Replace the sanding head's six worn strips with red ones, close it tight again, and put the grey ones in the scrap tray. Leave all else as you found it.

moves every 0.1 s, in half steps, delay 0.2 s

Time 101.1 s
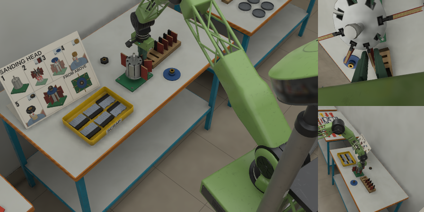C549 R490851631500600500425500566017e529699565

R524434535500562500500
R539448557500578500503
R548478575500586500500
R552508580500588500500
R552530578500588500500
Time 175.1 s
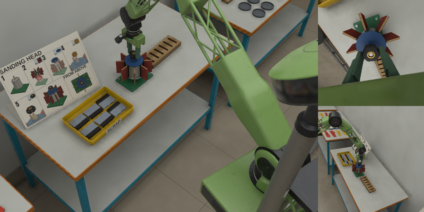C549 R480838619500600500439500579042e523689555

R500500500500580500500
R500500500500580500500
R500500500500580500500
R500500500500578500500
R500500500500578500500
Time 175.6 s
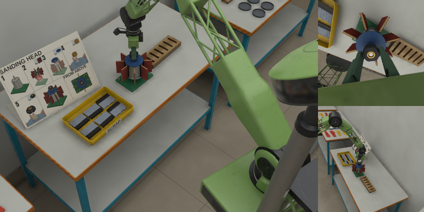C549 R480838619500600500511500599042e523689555

R500500500500580500500
R500500500500566500500
R500500500500532500500
R500500500500508500500
hold
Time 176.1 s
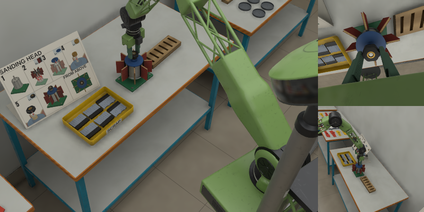C549 R480838619500600500570500572042e523689555

hold
R500500500500498500510
R500500500500490500509
R500500500500464500500
R500500500500436500500
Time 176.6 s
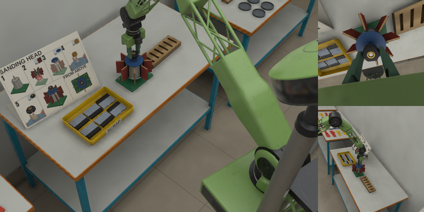C549 R480838619500600500568500573051e523689555

R500500500500422500500
R500500500500420500500
R500500500500420500500
R500500500500420500500
R500500500500420500500
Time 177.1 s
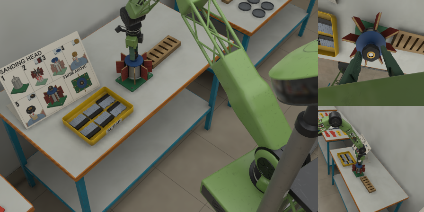C549 R480838619500600500506500600052e523689555

R500500500500420500500
R500500500500422500500
R500500500500422500500
R500500500500420500500
R500500500500420500500
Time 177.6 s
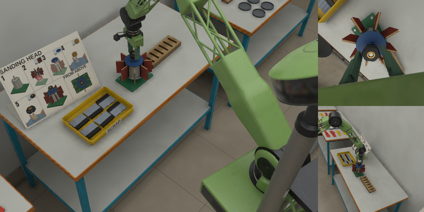C549 R480838619500600500435500576052e523689555

R500500500500420500500
R500500500500420500500
R500500500500420500500
R500500500498422499500
R500500500498422499500
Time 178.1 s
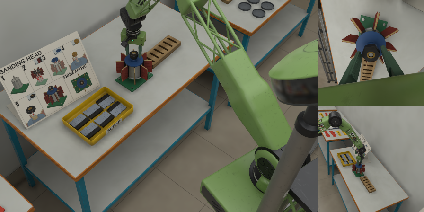C549 R480838619500600501401500510052e523689555

R500500500500420500500
R500500500500420500500
R500500500500420500500
R500500500500420500500
R500498500500420500500
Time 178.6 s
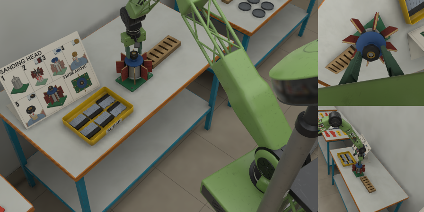C549 R480838619500600500421500439052e523689555

R500500500500422500500
R500502500500422500500
R500500500500420500500
R500498500500420500500
R500500500500420500500
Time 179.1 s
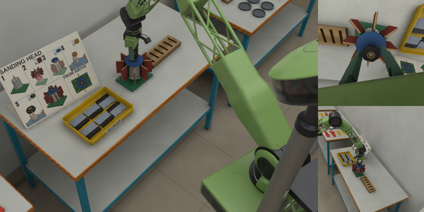C549 R480838619500600500485500401052e523689555

R500500500500420500500
R500500500500420500500
R500500500500422500500
R500500500500422500500
R500500500500420500500
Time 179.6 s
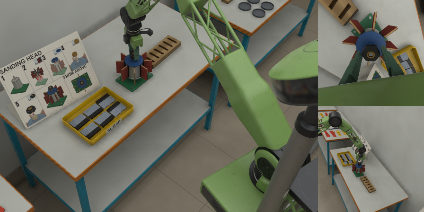C549 R480838619500600500557500418052e523689555

R500500500500420500500
R500500500500430500478
R500500500500460500500
hold
hold
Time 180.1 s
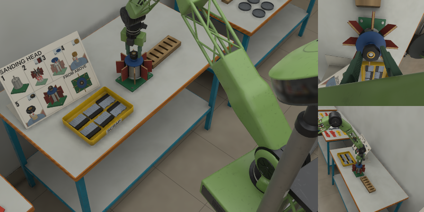C549 R480838619500600500594500467044e523689555

hold
hold
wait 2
R500500500500534500500
R500500500500568500500
R500500500500580500500
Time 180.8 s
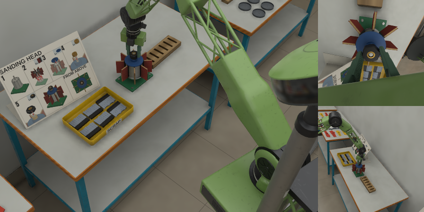C549 R480838619500600500593500464043e523689555

R500500500500580500500
R500500500500580500500
R500500500500580500500
R500500500500580500500
R500500500500580500500
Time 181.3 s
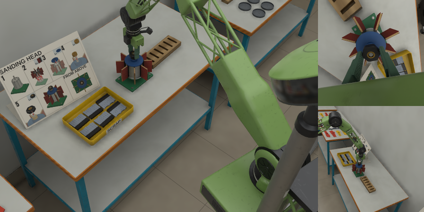C549 R480838619500600500544500410043e523689555

R500500500500582500500
R500500500500582500500
R500500500500580500500
R500500500500580500500
R500500500500580500500
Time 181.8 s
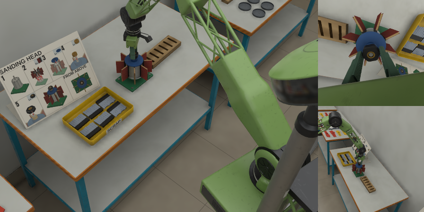C549 R480838619500600500468500405043e523689555

R500500500500580500500
R500500500500580500500
R500500500500580500500
R500500500500580500500
R500500500500580500500
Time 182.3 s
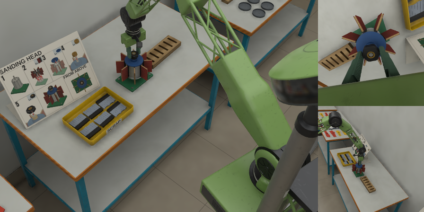C549 R480838619500600500412500453043e523689555

R500500500500580500500
R500500500500580500500
R500500500500580500500
R500500500500580500500
R500500500500580500500
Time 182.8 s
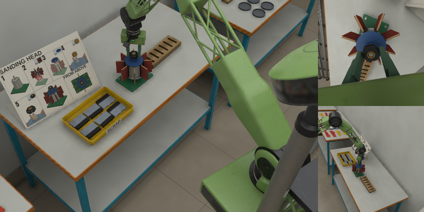C549 R480838619500600500404500527043e523689555

R500500500500578500500
R500500500500562500500
R500500500500544500500
R500500500500536500500
R500500500500536500500
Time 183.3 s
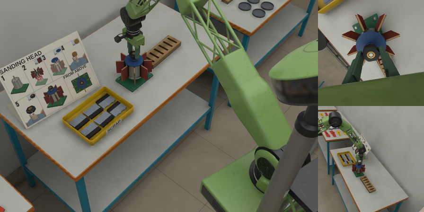C549 R480838619500600500441500581043e523689555

R500500500500536500500
R500500500500534500500
R500500500500534500500
R500500500500536500500
R500500500500536500500
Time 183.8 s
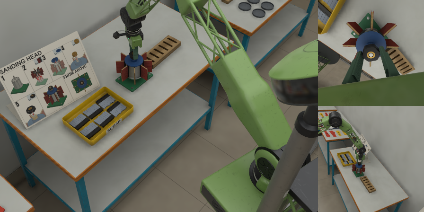C549 R480838619500600500471500596043e523689555

R500500500500536500500
R500500500500536500500
R500500500500536500500
R500500500500538500500
R500500500500538500500
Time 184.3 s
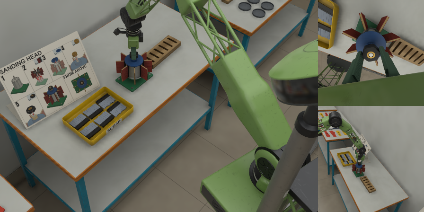C549 R480838619500600500503500600043e523689555

R500500500500528500500
R500500500500518500500
R500500500500514500500
R500500500500514500500
R500500500500516500500
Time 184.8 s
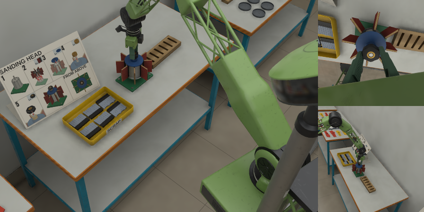C549 R480839619500600500527500596042e523689555

R500500500500516500500
R500500500500516500500
R500500500500518500500
R500500500500500500500
hold
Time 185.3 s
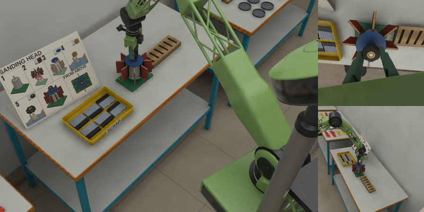C549 R480839619500600500537500593041e523689555

hold
hold
hold
R500500500500496500514
hold
hold
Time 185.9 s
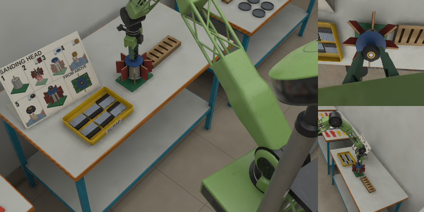C549 R480839619500600500537500593044e523689555

hold
R500500500500498500511
R500484500
R500460500500500500522
R506430492
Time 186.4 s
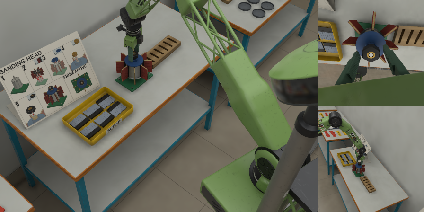C549 R480837619500600500535500594067e524689554

R513408480500500500524
R522400467
R534406453500500500512
R534428453
R527448463
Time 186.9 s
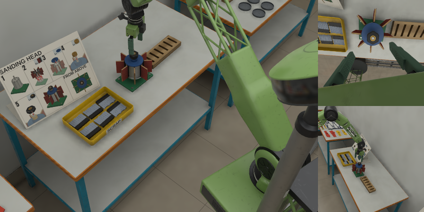C549 R484814612500600501535500593104e531670544

R514472478
R506490492
hold
hold
R500500500
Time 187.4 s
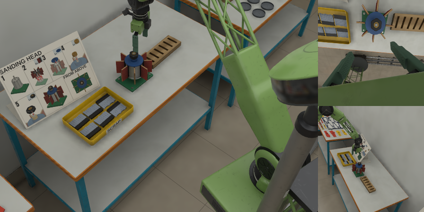C549 R488807606500600500535500593104e535662538

hold
hold
hold
hold
hold
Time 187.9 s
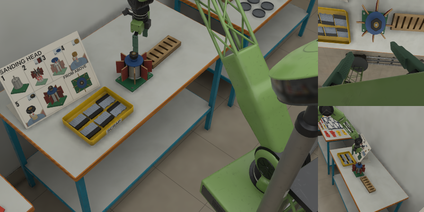C549 R488807606500600500536500593104e535662538

hold
hold
hold
hold
hold
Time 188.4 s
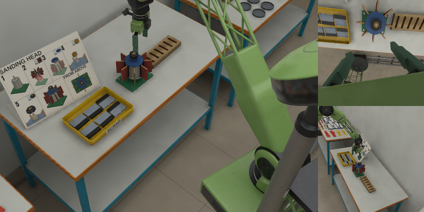C549 R488807606500600500536500593104e535662538

done
